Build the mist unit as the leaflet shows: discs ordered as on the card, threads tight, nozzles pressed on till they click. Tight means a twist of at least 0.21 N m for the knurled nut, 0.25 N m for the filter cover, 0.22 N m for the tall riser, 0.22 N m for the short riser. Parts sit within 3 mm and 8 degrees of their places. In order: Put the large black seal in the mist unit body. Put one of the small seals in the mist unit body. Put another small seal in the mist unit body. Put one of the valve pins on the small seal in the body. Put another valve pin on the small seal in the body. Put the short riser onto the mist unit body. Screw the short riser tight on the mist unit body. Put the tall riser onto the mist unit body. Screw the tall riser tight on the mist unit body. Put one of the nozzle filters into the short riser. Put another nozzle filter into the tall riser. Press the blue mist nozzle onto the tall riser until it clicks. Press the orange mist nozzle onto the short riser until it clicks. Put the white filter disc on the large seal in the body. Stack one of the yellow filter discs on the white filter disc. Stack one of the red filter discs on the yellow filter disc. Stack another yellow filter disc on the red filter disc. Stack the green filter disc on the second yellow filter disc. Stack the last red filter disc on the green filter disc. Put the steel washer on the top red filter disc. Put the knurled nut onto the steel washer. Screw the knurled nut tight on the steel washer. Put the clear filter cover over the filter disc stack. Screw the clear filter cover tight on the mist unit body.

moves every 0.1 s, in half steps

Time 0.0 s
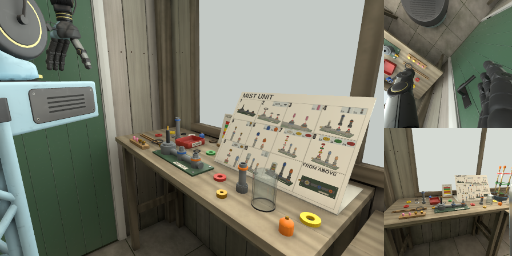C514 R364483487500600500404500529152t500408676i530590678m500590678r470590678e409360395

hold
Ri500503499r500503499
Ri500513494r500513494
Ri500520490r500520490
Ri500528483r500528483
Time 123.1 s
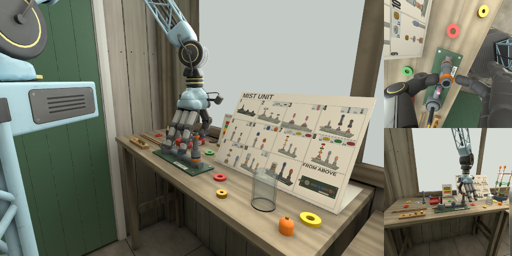C514 R502551420501600499444500417035t500469658i530602674m500527660r470604673e434390434

R500500500502408501500t500500501i500519487r500511493
R500500500502406501500t500502500i500512491r500513490
R500498500499406502500i500509493r500512491
R500498500499404502500i500505495r500508493
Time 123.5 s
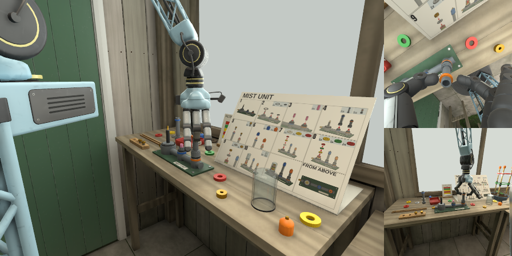C514 R502551420500600500512500401037t500469658i530621660m500529660r470621661e442384425

R500500500502402501500i500504497r500504496e533480461
R500500500502400501500r500503497
R500500500499398502500i500504497r500505496
R502500501499396502500i500502498
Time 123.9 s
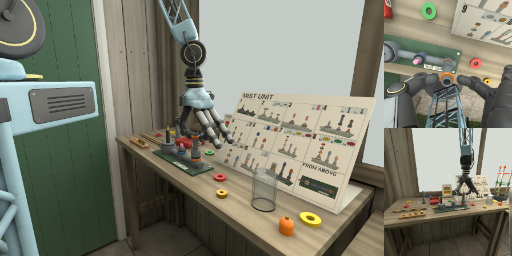C514 R502551421500600500578500437037t500469658i530624658m500529660r470622660e449380417

R502498501501394502500r500503497
R499498502502392501500
R499500502502390501500i500502498
R499500502500390500500
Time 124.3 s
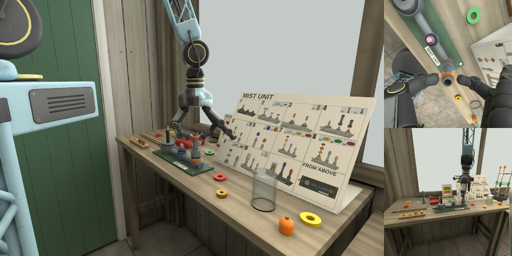C514 R502551421500600501599500515037t500469658i530623659m500529660r470625657e456377407

R500500500499392502500
R499500502499392502500
R500500500501390502500
R500498500502390501500
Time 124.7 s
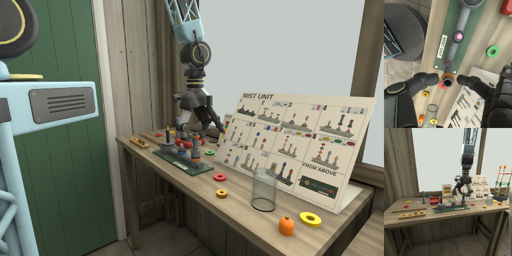C514 R502551421500600500555501584037t500469658i530623659m500529660r470625657e463376400

R498498499502392501500
R498500501500392500500
R498500501499390502500
R498500499501390502500
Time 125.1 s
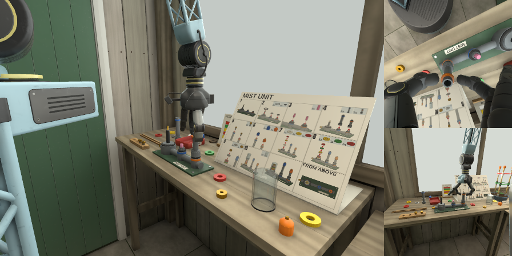C514 R502551421500600499474501597037t500469658i530623659m500529660r470625657e469376392

R501500498502392501500
R500500500502392501500
R498500501500390500500
R501500498500390500500e525504467
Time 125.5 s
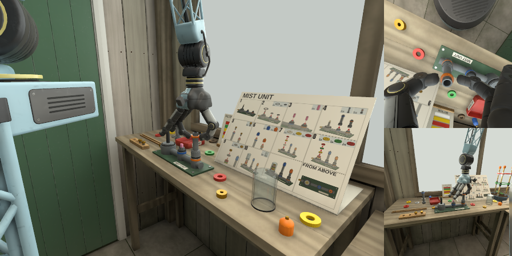C514 R502551421500600499411500545037t500469658i530623659m500529660r470625657e476377383

R501500498502392501500
R498500499502392501500
R498500499500390500500
R500500500500390500500
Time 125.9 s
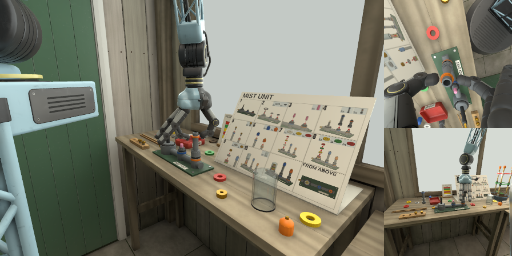C514 R502551421501600499407500463037t500469658i530623659m500529660r470625657e482378375

R502500501502394501500
R501500498502404501500
R500500500500440500500
R500500500500480500500
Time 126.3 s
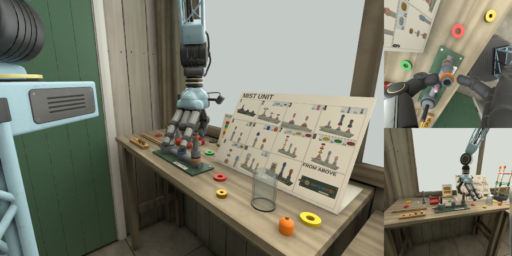C514 R502551420501600500450500413037t500469658i530623659m500529660r470625657e488381366

hold
hold
Rt500502500i500502498m500498500
R498500499500502500500t500505500m500495500
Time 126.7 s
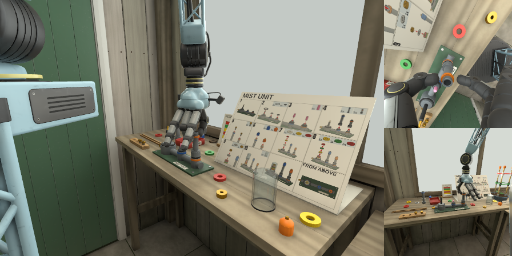C514 R502551420501600500451500413036t500469658i530623659m500529660r470625657e489381366

Rm500495500
R500500500500504500500t500504500m500495500
Rt500498500m500495500
R500500500500502500500m500495500
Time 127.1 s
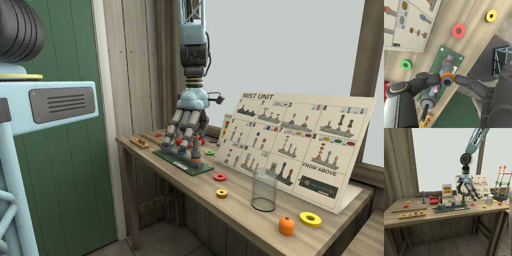C514 R502551420501600500449500414027t500473658i530622660m500523660r470625657e488381366

R500498500500502500500t500499500m500499500
R500500500500510500500t500506497i500501499m500491495r500496503
R499500502500544500500t500512495i500497502m500482490r500493506
R498500501500582500500t500515493i500493505m500477486r500493506
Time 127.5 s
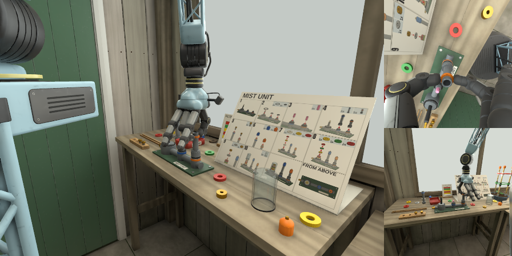C514 R502551420500600500437500423023t500474657i530620661m500520659r470621659e487381368

R499498502500604500500i500492506m500479488r500492506
R499498502498610499500t500515494i500495504m500477488r500492506
R499498502498612501500i500498501r500492506
R500498500498612499500r500492505
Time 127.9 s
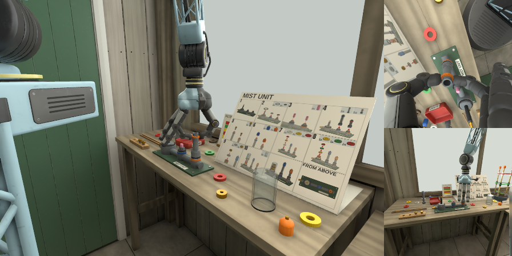C514 R502551421500600500400500493021t500475657i530608670m500519659r470612667e480378377

R500500500500610500500i500499500r500492505
R500500500500610500500t500514493m500477487r500492505
R500500500498612499500r500492505
R500500500498612499500r500492504
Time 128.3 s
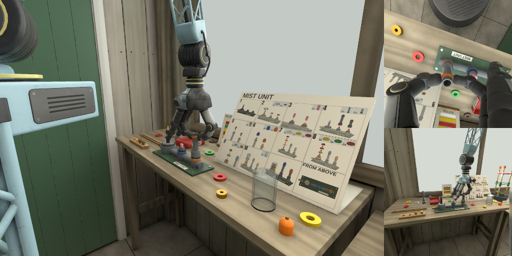C514 R502551421500600500429500571021t500475657i530602674m500520659r470603673e474376386

R501500498498610499500
R501500498498610499500e468498541
R501500498498610499500r500497501
R501500498500610500500
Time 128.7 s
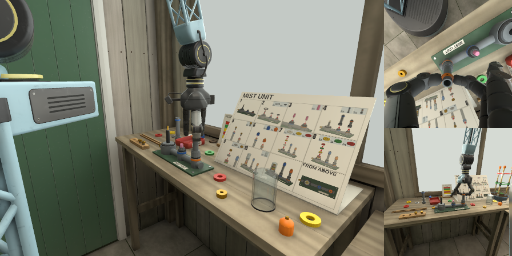C514 R502551421500600500506500600021t500475657i530601674m500520660r470597675e468376394

R501500496500612500500
R501500496498612499500
R501500496498610499500
R499500496498610499500
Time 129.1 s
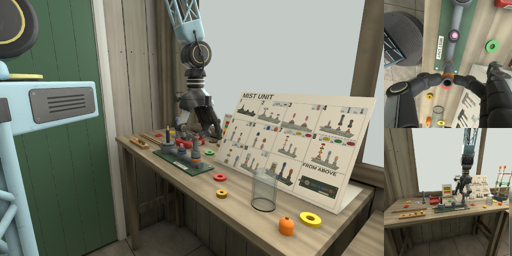C514 R502551421499600500579500561021t500475657i530601674m500520659r470595676e462376402

R499500496500610500500e464506544
R499500496501610498500
R499500496498612499500
R499500496498612499500
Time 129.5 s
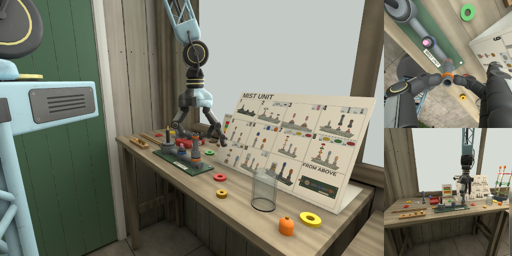C514 R502551421500600501598500481021t500475657i530601674m500520659r470595676e454378412

R499500496498608499500
R499500496500602500500
R501500496500582500500
R499500496499558498500
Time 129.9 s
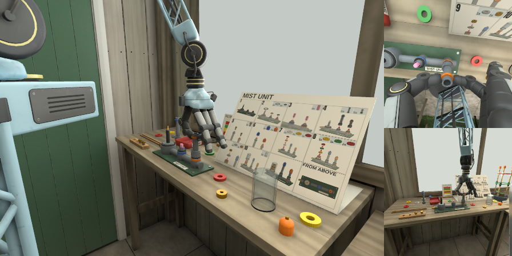C514 R502552421500600501559501419021t500475657i530601674m500519659r470595676e447381420

R499500496498546499500
R499500496500544500500
R501500498500544500500
R501500496500544500500
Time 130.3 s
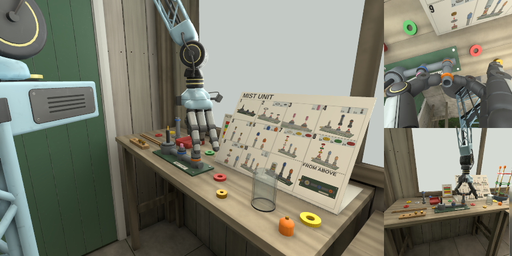C514 R502552421500600500527500404021t500475657i530601674m500519659r470595676e443384425

R499500496500544500500
R501500496500544500500
R499500498500546500500
R501500498500544500500
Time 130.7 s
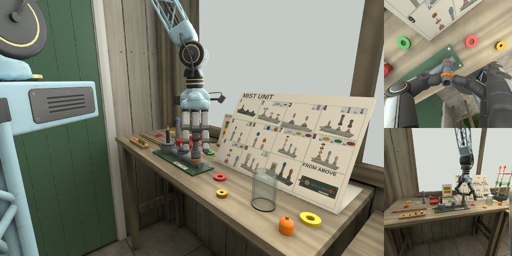C514 R502552421501600500494500400021t500475657i530601674m500519659r470595676e439386428

R501500496500534500500
R500500500500488500500
hold
hold
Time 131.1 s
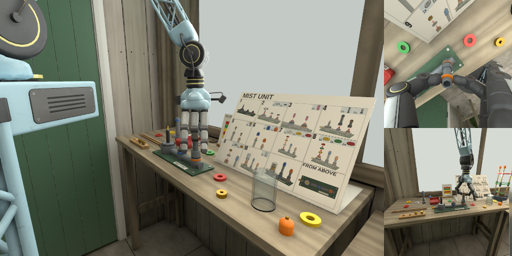C514 R503552421501600501491501400021t500474657i530601674m500519659r470595676e439386429

hold
hold
R500500500500500500500
hold
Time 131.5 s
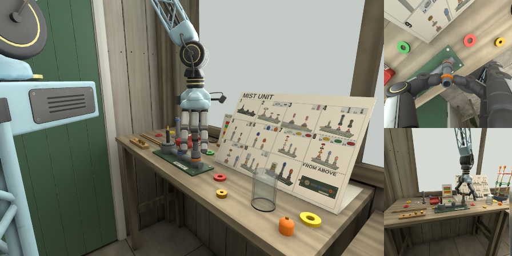C514 R503552421501600500490501401021t500475657i530601674m500519659r470595676e440386429

hold
hold
R500500500500500500500
hold
hold
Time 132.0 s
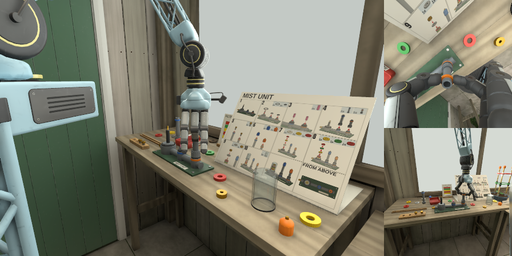C514 R503552421501600500489501401021t500475657i530601674m500519659r470595676e440386429

hold
R496500501499498502500t500512494i500506497m500482491
R494500500499496502500t500505498i500502499m500492497
Rt500499500i500499500m500499500
R494496498m500499500
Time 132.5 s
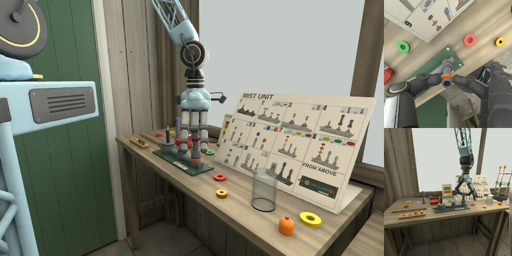C514 R502552421500600500491500400023t500474658i530604673m500520660r470595676e440386429

R496486499t500499500i500498501m500500499
R498470501500496500500m500500499
R498444508500488500500t500498499i500505498m500503499r500505497
R495424517500474500500t500495500i500508495m500508500r500512494
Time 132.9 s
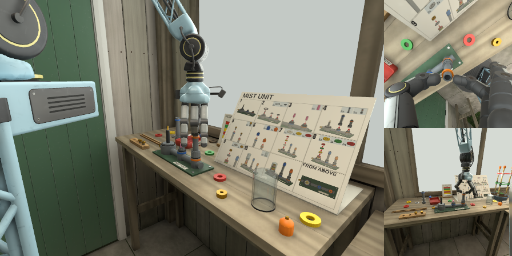C514 R502545421500600500495500400025t500472657i530603673m500521660r470596676e435382426

R487428550500458500500t500493500i500513491m500509500r500520489
R481446588498444499500t500496500i500512491r500519488
R474476613498436501500i500509493r500515489
R472500623499432502500i500513489r500510492
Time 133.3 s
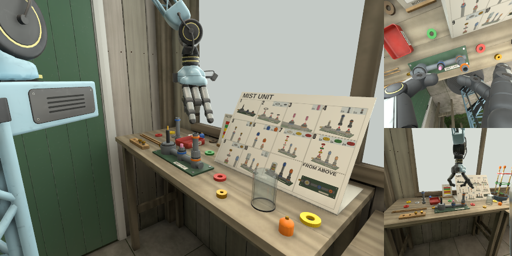C514 R498533438500600500533500406039t500467657i530613667m500530660r470617663e424377422

R472512623500428500500t500500501i500512490r500507494
R472514623500426500500
R469514624501426502500i500507494r500502498
R472512623501426502500i500505496
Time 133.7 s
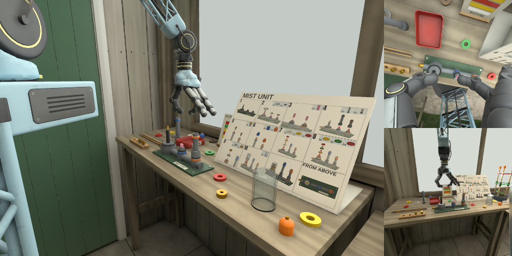C514 R492536465500600499578499437040t500467658i530622660m500530660r470624657e423382429

R472512621502428501500e500530533
R470512622502430501500r500501500e501534535
R471514618502438501500e505536535
R475512609502446501500e508536533
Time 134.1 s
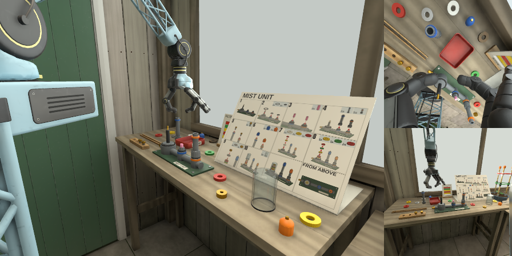C514 R486538491501600499599499484039t500467658i530625657m500530660r470625656e422389437

R477510595503458503500e504534530
R481508582503470503500e503532528
R485510564502484501500e500528525
R490512547
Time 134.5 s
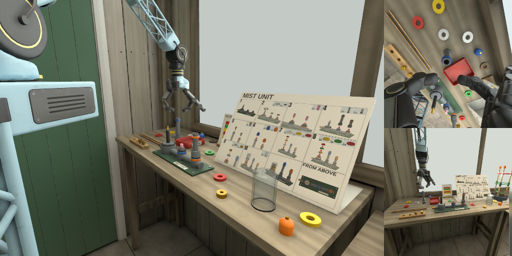C514 R481540509500600499600500509039t500467658i530625657m500530660r470625657e423397443

R493516527
R497516510
R500510500
R502504499
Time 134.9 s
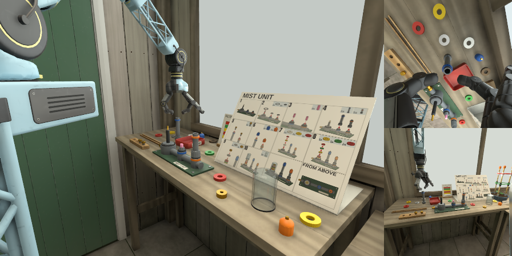C514 R480543512500600499600500508039t500467658i530625657m500530660r470625657e423400446

hold
hold
hold
R497514503
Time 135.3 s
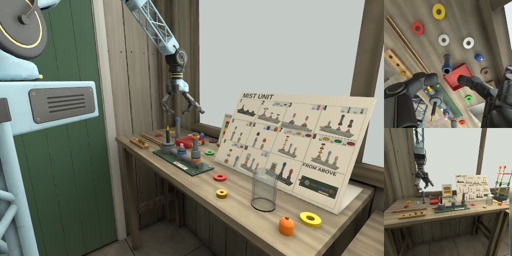C514 R481543512500600500600500508039t500467658i530625657m500530660r470625657e423400446

R496532507
R496542507500502500500
R499538502
R500528500
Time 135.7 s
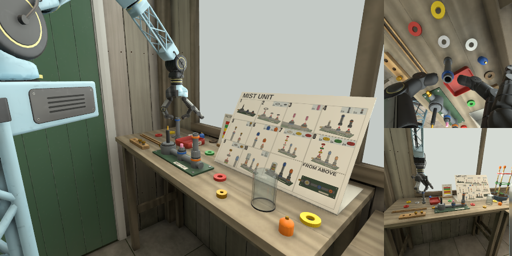C514 R480551513500600499600500507039t500467658i530625657m500530660r470625657e424405449

R500518500
R498510499
hold
hold
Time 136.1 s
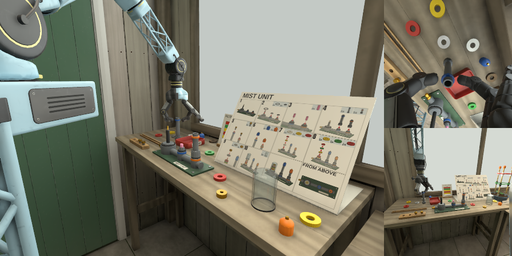C514 R480553513500600500600500507039t500467658i530625657m500530660r470625657e424406450

hold
Rt500504500m500497501
Rt500506500m500496501
Rm500495500
Rt500504500m500495500
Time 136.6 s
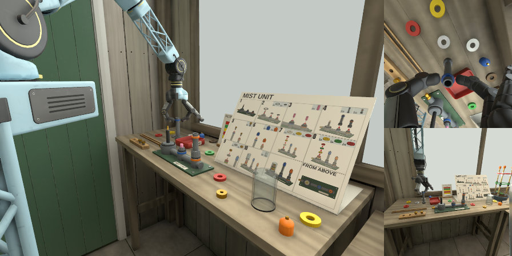C514 R480553513500600500600500507030t500472658i530625657m500526660r470625657e424406450

Rt500503500m500495500
Rm500495500
Rt500503500m500495500
Rt500500498i500499501m500496498
Rt500505497i500495504m500490495r500497503
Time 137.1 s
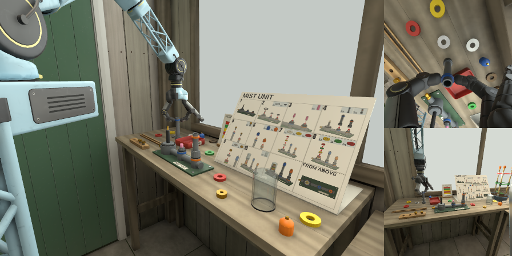C514 R480553513500600500600500507025t500474658i530625657m500522661r470625657e424406450

Rt500509495i500493506m500484491r500493506
Rt500511495i500493506m500483491r500492507
Rt500512495i500492506m500482491r500492506
Ri500492506r500492506
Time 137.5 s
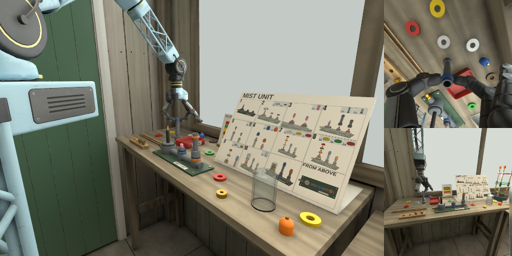C514 R480553513500600500600500507022t500475657i530617664m500520659r470617664e424406450

Ri500492506r500492506
Ri500492505r500492505
R501490498i500492505r500493505
R501474498
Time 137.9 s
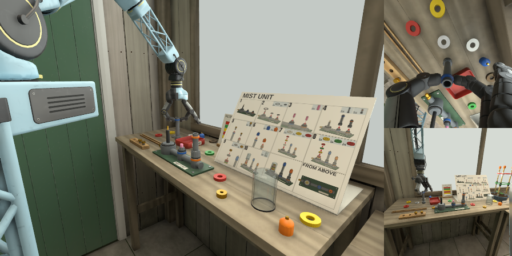C514 R480553513500600500600500507022t500475657i530607671m500520659r470607670e424406450

R503458490500478500500i500493504r500496502
R502450476500440500500r500501499
R504452460499416502500
R507468448499410502500i500497501r500498501
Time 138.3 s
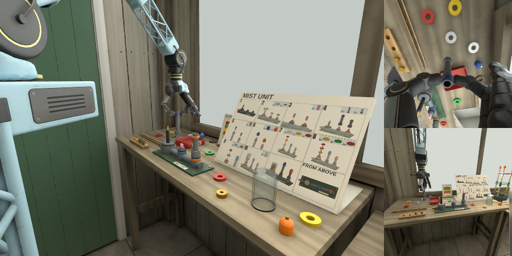C514 R480543508500600500590500544022t500475657i530600674m500520659r470606671e428396442

R508484446499410502500
R506488446499408502500i500498501
R506488446500408500500i500496501r500497502
R506488446500408500500
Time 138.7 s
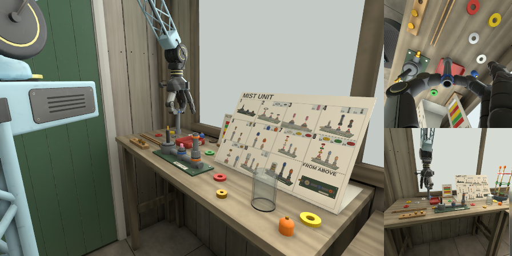C514 R482540497501600501540499591022t500475657i530597675m500520659r470602673e438387431

R505490450498406501500
R507490450498406501500r500500499
R505490450499404502500e539478452
R505490450499402502500r500500499
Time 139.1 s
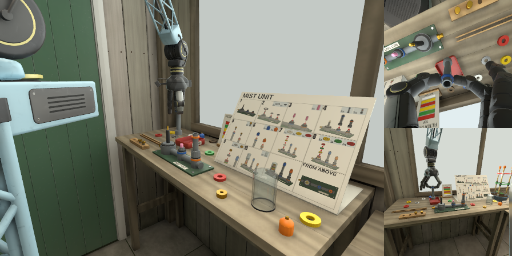C514 R483538485500600500470500595022t500475657i530594676m500520659r470601674e447381420

R505490450499402502500m500482492r500496502
R507490450499404502500r500494503
R507490450500406500500
R504490452500408500500
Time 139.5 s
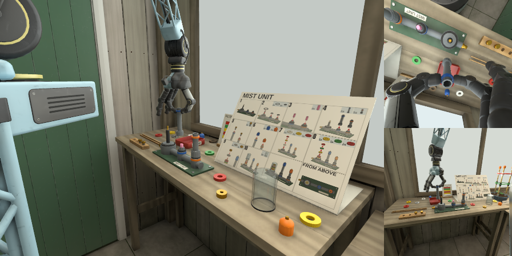C514 R485536474500600500413500550022t500475657i530594676m500520660r470596676e456377408

R504490452499408502500
R507490450499408502500
R507490448500406500500
R506490448500406500500
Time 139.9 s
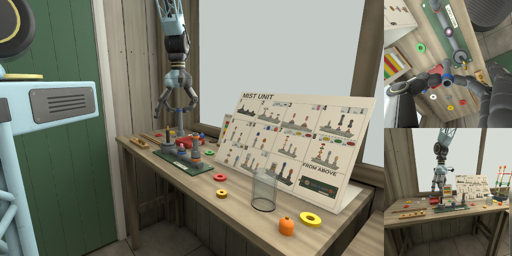C514 R486534463500600500402500481022t500475657i530594676m500520660r470595676e463374396

R506488446499410502500
R507488444499412502500
R507488442500412500500
R505488441500414500500e516488438
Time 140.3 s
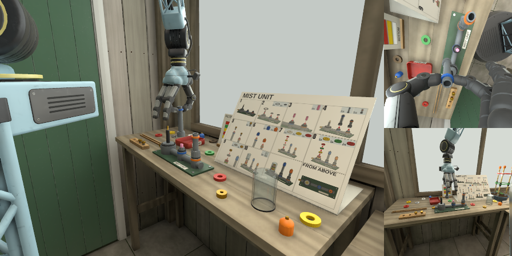C514 R487532451501600500436500423022t500475657i530594676m500520660r470595676e469372383

R507490442499428502500
R506490446499458502500e513492441
R505494456499484502500e515496452
R503504474e517504474
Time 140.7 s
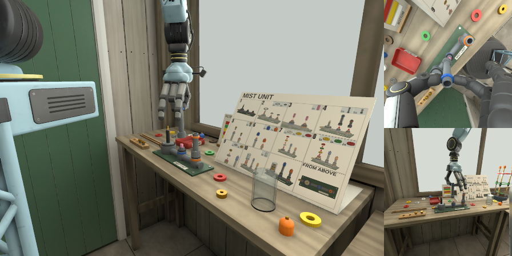C514 R488530440500600500467500405022t500475657i530594676m500520660r470595676e471370371

R502512492500500500500e517508490
hold
R498502499
hold
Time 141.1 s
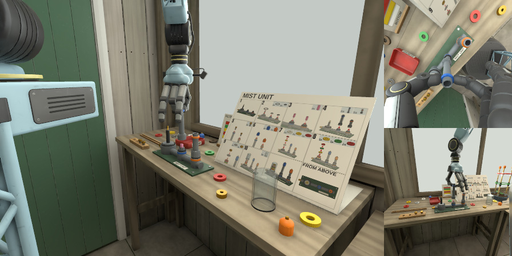C514 R488531439500600500468500405022t500475657i530594676m500520660r470595676e474371370

hold
hold
hold
R500504500499500502500
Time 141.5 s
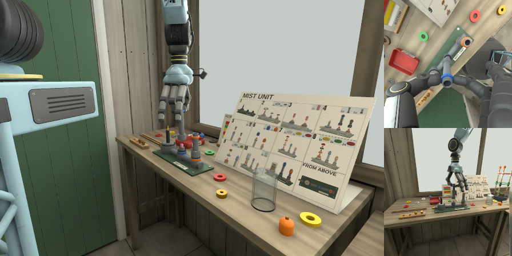C514 R488532438500600500467500405022t500475657i530594676m500520660r470595676e474371370

R500508500e519512497
R500510500498500501500e526516496
R501510498495502503500e525516498
R500510500e523516498
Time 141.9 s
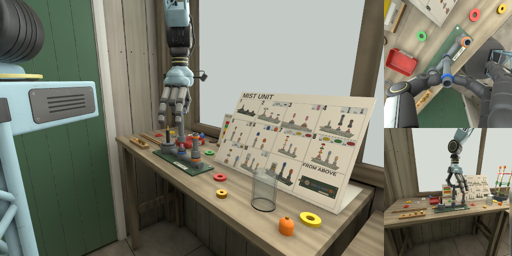C514 R488534438498600498467497406022t500475657i530594676m500520660r470595676e478374369

R500510500e520514495
R501510498e518512494
R500512500e518512496
R499512502e515510500
